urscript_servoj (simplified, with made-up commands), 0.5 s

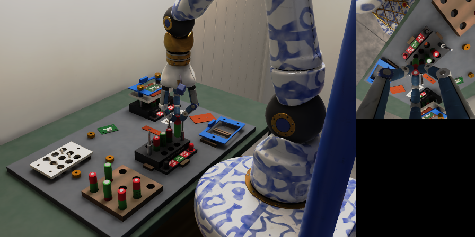R joints 2 9 -8 128 2 43 -23, 388 -54 139, -1 0 -100, 98 21 -1, 11, tips 0 -14 145, 12 7 146, -12 7 145. Torso joints 516. Base. Camera -161 666 630, 53 -70 -48, -79 -61 2
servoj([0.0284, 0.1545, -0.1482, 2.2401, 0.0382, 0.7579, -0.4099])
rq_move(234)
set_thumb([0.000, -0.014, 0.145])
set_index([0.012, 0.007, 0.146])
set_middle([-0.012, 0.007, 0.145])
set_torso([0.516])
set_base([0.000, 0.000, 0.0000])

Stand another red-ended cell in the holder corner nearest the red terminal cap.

servoj([0.0284, 0.1929, -0.1440, 2.2651, 0.0420, 0.6915, -0.4135])
rq_move(255)
set_thumb([0.000, 0.004, 0.135])
set_index([-0.011, -0.006, 0.130])
set_middle([0.012, -0.006, 0.128])
